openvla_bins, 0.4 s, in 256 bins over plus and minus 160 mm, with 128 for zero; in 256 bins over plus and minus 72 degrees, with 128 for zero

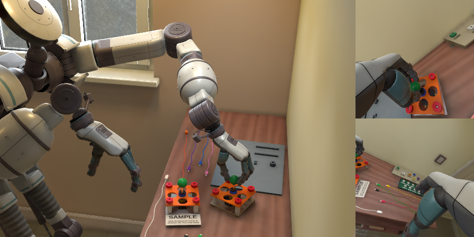R -177 161 1322, -1 89 45, 92 19 -35, 119, tips 21 -14 152, 30 130 154, 6 130 155. L 196 209 1691, 1 89 46, -95 -13 27, 24, tips 22 -38 152, 34 -83 154, 9 -83 154. Base. Camera 1059, 1 -89 -45

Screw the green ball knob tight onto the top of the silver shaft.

128 128 128 128 128 128 255 128 128 128 128 128 128 128 128 128 129 128 128 127 173 151 21 127 136 132 128 124 129 128 124 130 128 128 128
